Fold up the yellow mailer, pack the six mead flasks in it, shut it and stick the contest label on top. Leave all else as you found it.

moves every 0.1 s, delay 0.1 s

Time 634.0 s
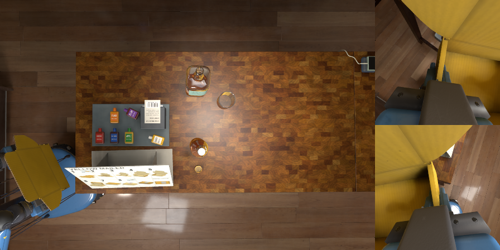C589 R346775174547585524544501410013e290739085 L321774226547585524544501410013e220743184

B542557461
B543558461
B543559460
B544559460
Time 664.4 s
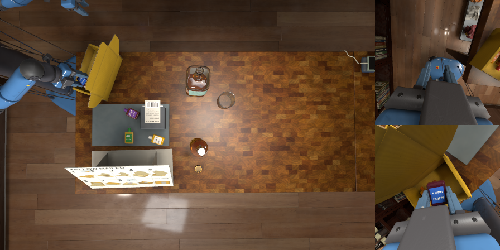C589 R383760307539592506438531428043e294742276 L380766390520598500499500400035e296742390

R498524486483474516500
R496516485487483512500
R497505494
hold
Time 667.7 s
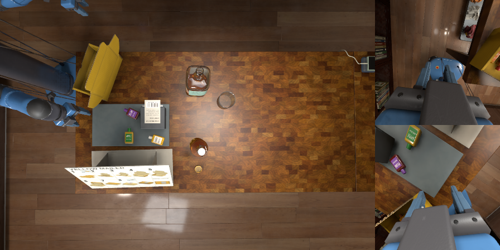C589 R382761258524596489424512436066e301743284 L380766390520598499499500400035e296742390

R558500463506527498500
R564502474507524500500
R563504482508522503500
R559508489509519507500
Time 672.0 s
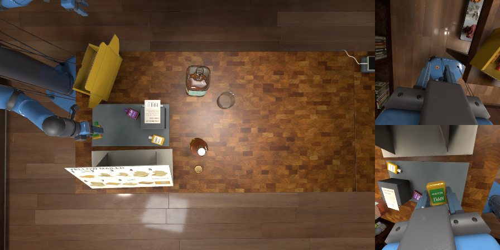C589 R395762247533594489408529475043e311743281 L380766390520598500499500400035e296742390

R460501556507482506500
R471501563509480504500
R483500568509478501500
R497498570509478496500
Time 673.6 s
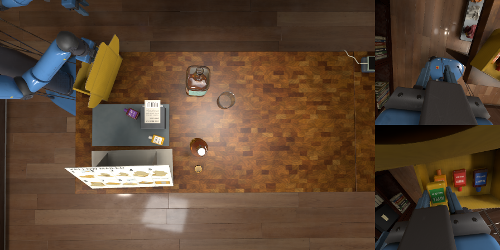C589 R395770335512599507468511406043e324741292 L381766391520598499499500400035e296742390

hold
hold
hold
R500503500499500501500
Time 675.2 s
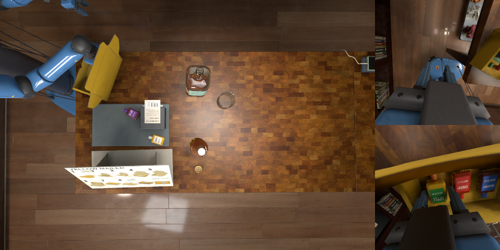C589 R394786335500600500467500406053e327741293 L380766390520598500499500400035e296742390

hold
hold
hold
R501480500502500497500
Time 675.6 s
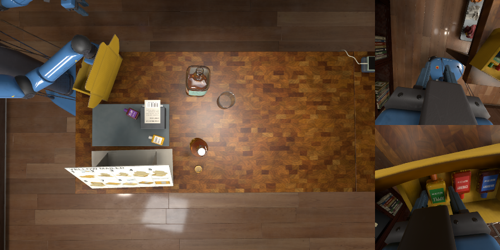C589 R394786335500600500467500406053e327741293 L380766390520598500499500400035e296742390

R502460501504500493500
R501451500506499489500
R499449496507497485538
R491450477505491482500
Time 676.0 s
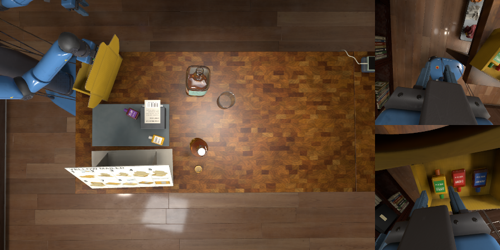C589 R394769335513599508469512406053e324741292 L381766390520598499499500400035e296742390

R482455456500484481500
R480468442493480484500
R482481434488477489500
R487491431486474493500
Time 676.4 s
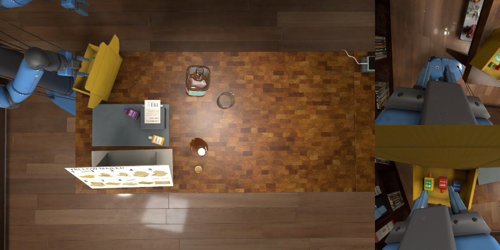C589 R387752314535593512498513401053e309743282 L380766390520598499499500400035e296742390

R494498431485472496500
R506501436487472496500
R519501443491472496500
R537500451494471495500
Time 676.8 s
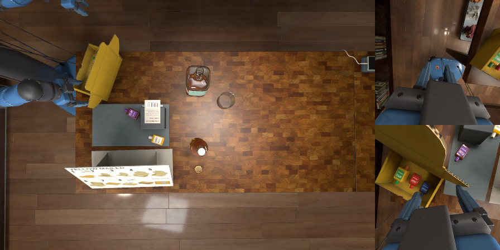C589 R387751286538592511540494408091e299743282 L380766390520598499499500400035e296742390

R553501458496471494500
R557507466498474496500
R554513474500477500500
R548521482502479504500
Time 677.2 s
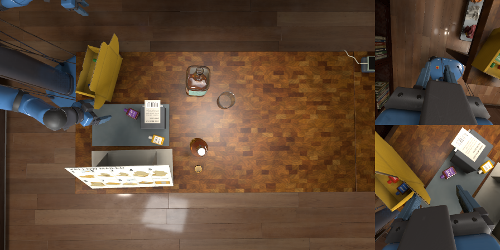C589 R410753269536590524574488433091e321742278 L380766390520598500499500400035e296742390

R542529486504480508500
R531532491503484507500
R520531495502491504500
R510528497501496502500
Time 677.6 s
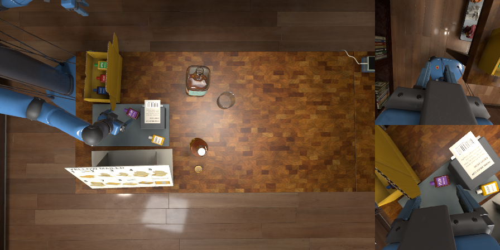C589 R426765264519591537590499456091e342736269 L380766390520598500499500400035e296742390

R502523499
R499514500
R499505501
hold
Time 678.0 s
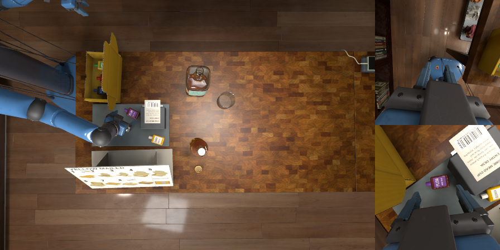C589 R428774263517591538591501458091e344735269 L380766390520598500499500400035e296742390

hold
R500512503506501496500
R500524506511501494500
R501527508508501496500
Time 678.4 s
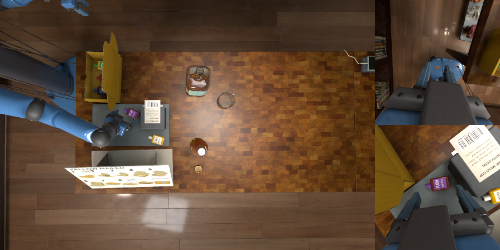C589 R428778265520588543590500457091e343736269 L381766390520598499499500400035e296742390

R504524510
R505520511
R505514509500500500500
R503507505
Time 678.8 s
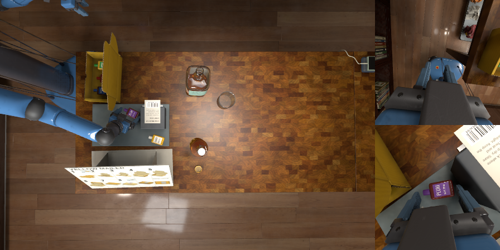C589 R429788269522585547590500457091e341736270 L380766390520598500499500400035e296742390

hold
hold
R499499500500500500483
hold
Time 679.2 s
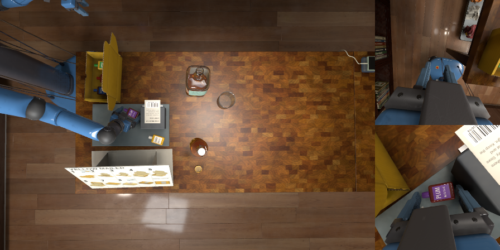C589 R430789270523585547590500456091e342736270 L380766390520598500499500400035e296742390

hold
hold
hold
hold
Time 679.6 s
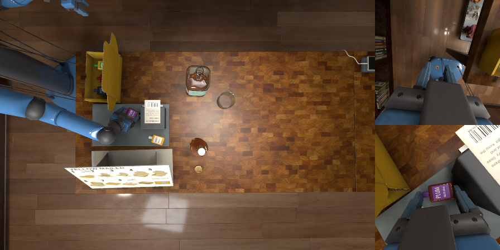C589 R430789270523585547590500457079e342736270 L380766390520598500499500400035e296742390

hold
hold
R500500500500500500490
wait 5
R496485491
R492470483
R491466479
R491468477
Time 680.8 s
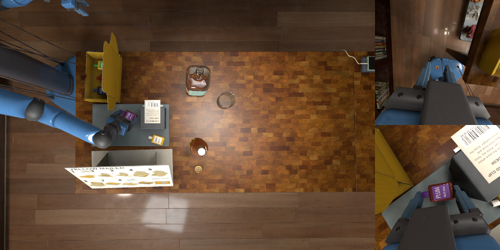C589 R428780265523585547590500456079e341736269 L380766390520598500499500400035e296742390

R492469472
R491471471500500499500
R481475482499501497500
R467480495498501494500
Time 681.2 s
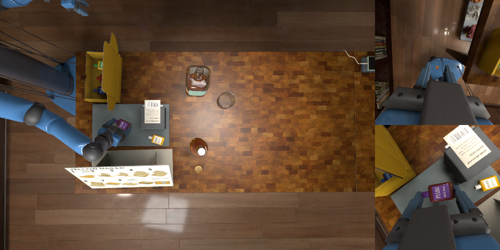C589 R423767253524585547590498456079e342735264 L380766390520598500499500400035e296742390

R450485509496500491500
R437488519495500488500
R434492528496498490500
R439497537497494494500
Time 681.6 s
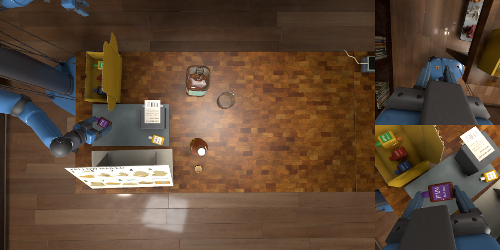C589 R400761257537583541588482456079e321742274 L380766390520598500499500400035e296742390

R458500549499490498500
R478501560502487502500
R495502562503486505500
R505503558504486506500
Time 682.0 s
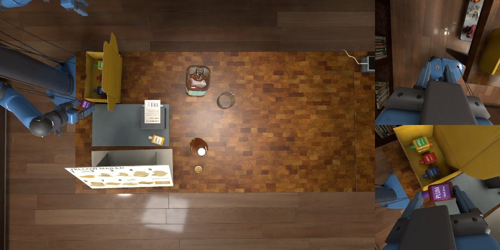C589 R384761277533583544593480468079e301743287 L380766390520598500499500400035e296742390

R512506553503487507500
R517509548502489508500
R519512542501490508500
R519514536500491508500
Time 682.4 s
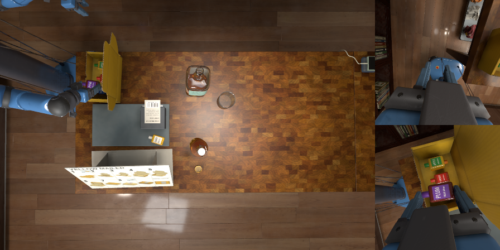C589 R389764302512585552599493488079e306743282 L380766390520598500499500400035e296742390

R516512526500494505500
R512508517500496502500
R506504509500498501500
hold
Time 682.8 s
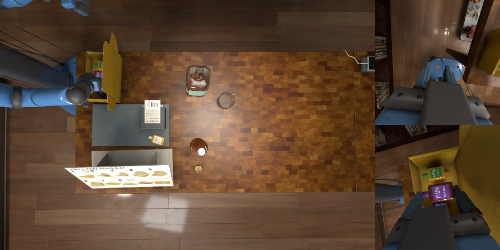C589 R395769313502585552600500497079e317743282 L381766390520598500499500400035e296742390

hold
hold
R500518500
R500535501
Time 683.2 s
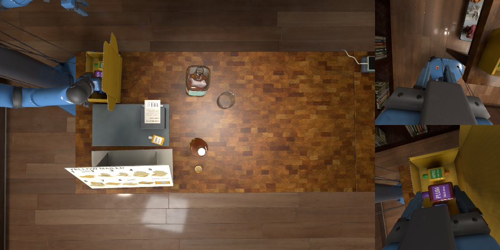C589 R395770313502585552600500497079e318743282 L380766390520598500499500400035e296742390

R500533501
R500523500
R500515499
R500510500500500500514
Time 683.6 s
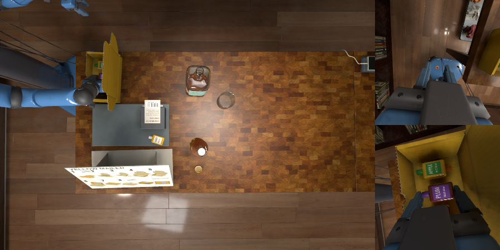C589 R395783313501585552600500497079e315743282 L380766390520598500499500400035e296742390

R499505500500500500511
hold
R500500500
hold
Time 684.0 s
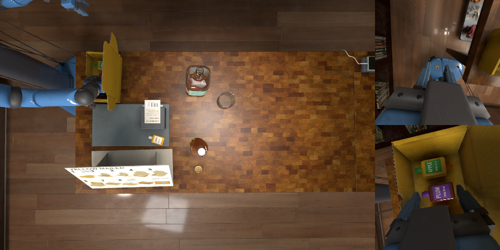C589 R395785313502585552600500497093e315743282 L380766390520598500499500400035e296742390

hold
hold
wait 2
R500480500
R500460499
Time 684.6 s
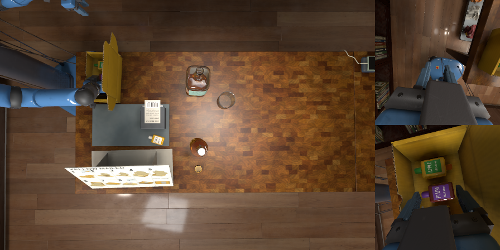C589 R395784313501585552600500497090e315743282 L380766390520598500499500400035e296742390

R500455496500502499500
R500458487500506498466
R502467461499517497500
R504479435498527497500
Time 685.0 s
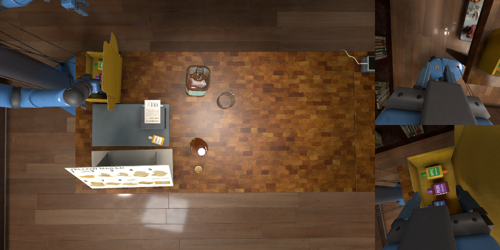C589 R396765308508585551599497489089e317743282 L380766390520598499499500400035e296742390

R509490425497531500500
R514496425497531503500
R520500428497530505500
R524501430497531507500
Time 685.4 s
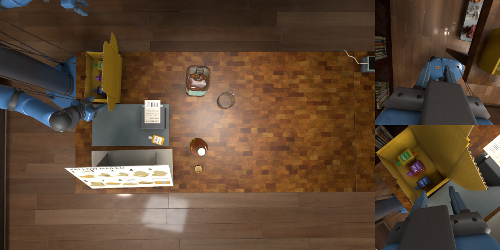C589 R401761276529587539584497446056e316743280 L380766390520598499499500400035e296742390

R527501436497532507500
R531501444497533506500
R544500454497534505500
R558499462497535504500
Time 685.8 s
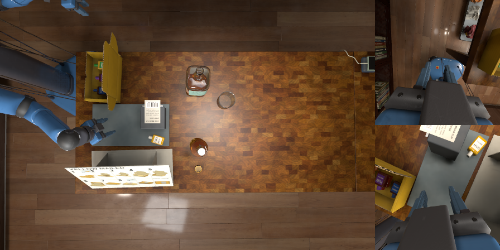C589 R415761250534592521548501412056e328741272 L380766390520598499499500400035e296742390

R566499470497534504500
R568501477498531504500
R566504484499528504500
R562506489499526503500
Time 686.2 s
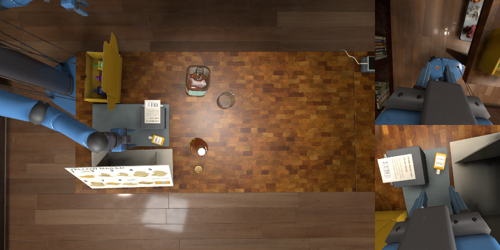C589 R444762238533594501501501400056e350732265 L380766390520598500499500400035e296742390

R552511492499522502500
R540516495500517501500
R523522498500509500500
R508526500500503500500
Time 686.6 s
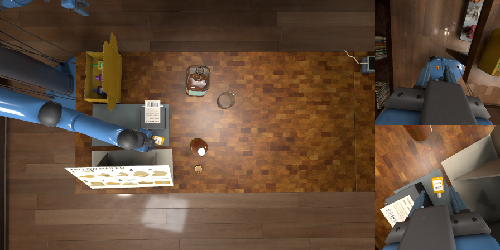C589 R465768235528596492472500404056e370717263 L381766390520598500499500400035e296742390

R500518501
R499506500
R500501500
hold
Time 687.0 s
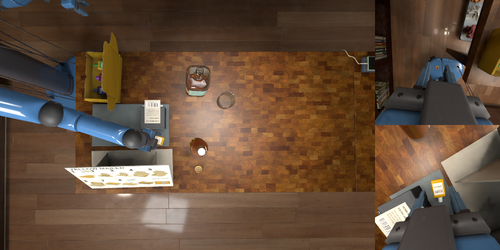C589 R465774235528596492471500404056e372715263 L380766390520598500499500400035e296742390

R500501500
R499512500
R499526500
R499529500500501500500
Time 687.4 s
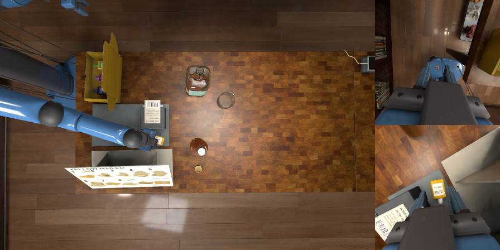C589 R465778235528596492471500404056e372715263 L380766390520598500499500400035e296742390

R499524500
R499517501
R500511501
R500506500
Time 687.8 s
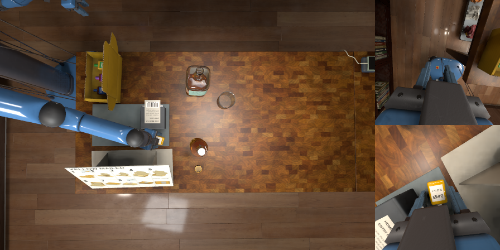C589 R465788235528596491470500405056e374713263 L380766390520598500499500400035e296742390

hold
hold
R500499500500500500481
hold
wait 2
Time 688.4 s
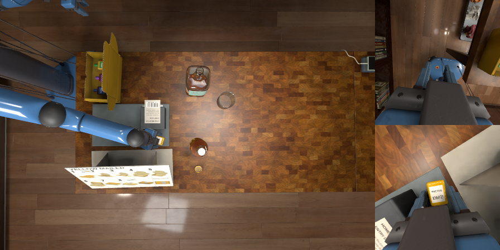C589 R465789235528596491470500405056e374713262 L380766390520598500499500400035e296742390

hold
hold
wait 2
R500481500500500500490
R500460500
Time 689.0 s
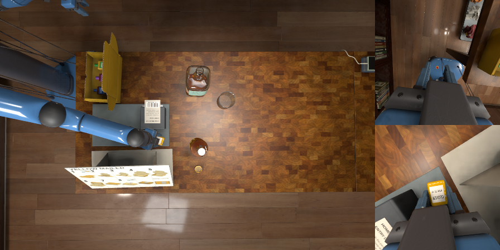C589 R465789235528596491470500405043e374713262 L380766390520598500499500400035e296742390

R499446500
R495443500
R480448499500499500500
R464457499500498500500
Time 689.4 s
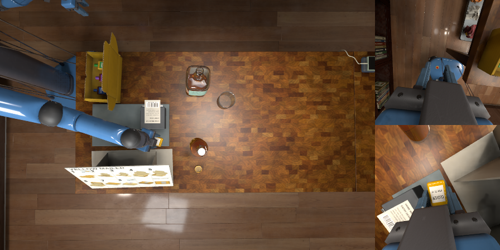C589 R464768235529595491470500405043e371716263 L380766390520598500499500400035e296742390

R452467499500497500500
R440476499500496501500
R431486503500495501500
R427494510500495500500
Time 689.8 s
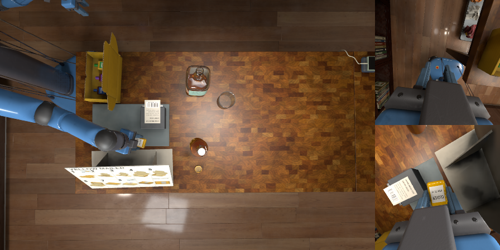C589 R444752234530595492474500403043e357727264 L380766390520598500499500400035e296742390

R431499518499495498500
R440500526498495497500
R451500538498495496500
R461500552499495497500
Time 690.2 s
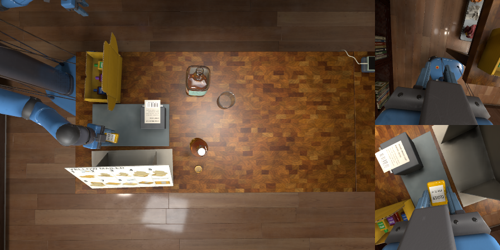C589 R415751241534594493482499402043e333739272 L380766390520598500499500400035e296742390

R469500561500495498500
R475500565501494499500
R481505562502494501500
R487514555503496505500
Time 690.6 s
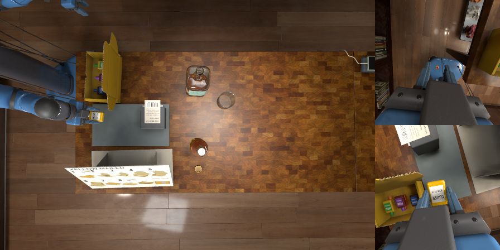C589 R400751267538592495490498401043e314743281 L380766390520598500499500400035e296742390

R492524549502497506500
R496534546501497506500
R497535538501497504500
R498529528
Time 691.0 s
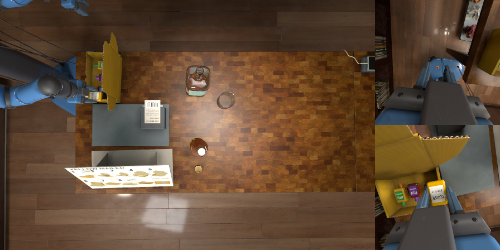C589 R396758287532595498494499400043e308743282 L380766390520598500499500400035e296742390

R498518516
R498507506
hold
R500500500
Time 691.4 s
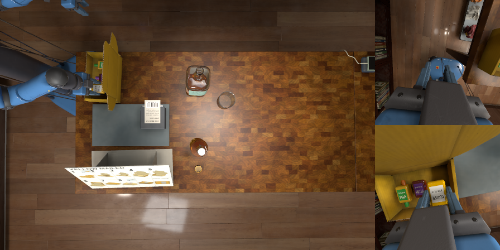C589 R395769297530595499496500400043e305743281 L380766390520598500499500400035e296742390

hold
hold
R500518500
R500535500
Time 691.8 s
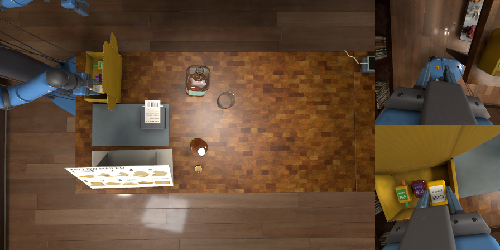C589 R395769297530595499496500400043e305743281 L380766390520598500499500400035e296742390

R499533500
R499523500
R500515500
R500510500500500500515
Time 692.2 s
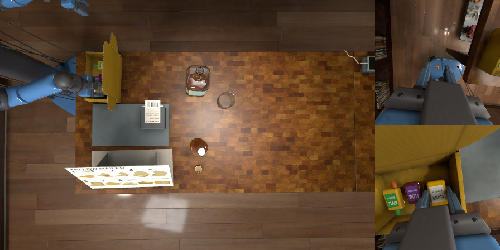C589 R395783297530595499496500400043e301743280 L380766390520598500499500400035e296742390

R499505500500500500510
hold
hold
hold
